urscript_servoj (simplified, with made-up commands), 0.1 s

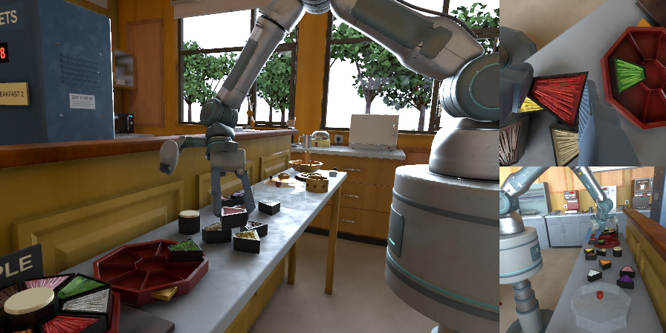R joints -2 50 98 35 53 36, 539 130 101, -25 45 -86, 88 47 0, 57. Torso joints 255. Base. Camera 264 743 309, 32 -93 -15, -94 -33 3
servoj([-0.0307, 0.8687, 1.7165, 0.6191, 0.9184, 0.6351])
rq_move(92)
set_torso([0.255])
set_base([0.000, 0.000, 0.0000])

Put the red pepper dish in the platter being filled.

servoj([-0.0811, 0.8982, 1.6489, 0.5473, 0.9887, 0.5859])
rq_move(103)
set_base([0.000, 0.000, 0.0003])
